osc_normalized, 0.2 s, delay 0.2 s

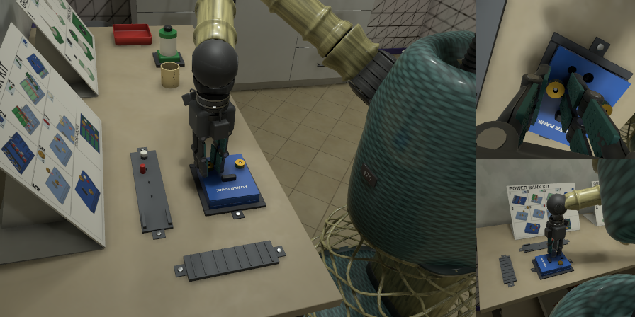R 558 -86 56, 0 0 -100, -99 -16 0, 25. Camera 743 566 609, -28 -73 -62, -95 29 9

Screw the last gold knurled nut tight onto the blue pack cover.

[0.002, 0.002, 0.004, 0.002, 0.001, 0.609, 0.55]
